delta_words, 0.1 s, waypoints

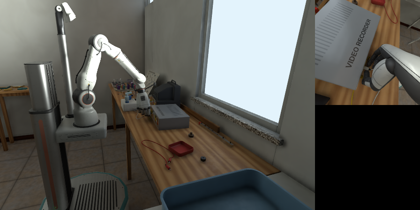R -61 521 1429, 16 89 44, 11 42 -90, 7, tips 24 46 154, 25 88 156, 9 62 103, -14 57 90, -30 56 80. Base. Camera 1358, 1 30 96, 100 -2 0

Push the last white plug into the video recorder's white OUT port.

R left 3 up 13 near 16 tipaway 0 open 3t500497501i499503499m500500503r500500503l500500502 B500500500
